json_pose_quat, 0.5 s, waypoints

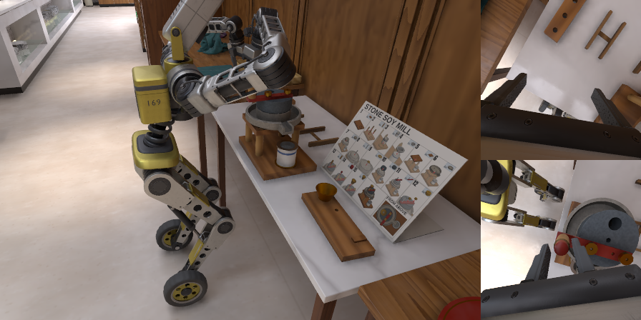R 283 -108 339, -12 22 -97, 88 47 0, 37. L 385 301 252, 24 9 -97, 34 -94 0, 110. Base. Camera -108 -1144 697, 27 80 -54, 95 -31 1
{"right": {"position": [0.283, -0.108, 0.339], "rotation": [0.110, -0.509, -0.851, -0.065], "gripper": 0.037}, "left": {"position": [0.385, 0.301, 0.252], "rotation": [0.022, -0.977, -0.172, -0.127], "gripper": 0.110}, "base": [0.000, 0.000, 0.000]}

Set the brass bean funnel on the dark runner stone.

{"right": {"position": [0.300, -0.151, 0.359], "rotation": [0.098, -0.553, -0.825, -0.061], "gripper": 0.090}, "left": {"position": [0.385, 0.302, 0.252]}}
